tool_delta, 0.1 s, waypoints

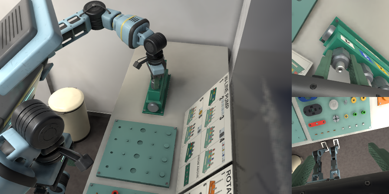R -198 604 347, 0 100 0, -17 0 -99, 110. L 32 852 982, 0 100 0, -27 0 96, 33. Base. Camera 982, -1 69 72, 100 1 0

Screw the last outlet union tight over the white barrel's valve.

R500500501501500500500 L500501500498499551467 B500500500
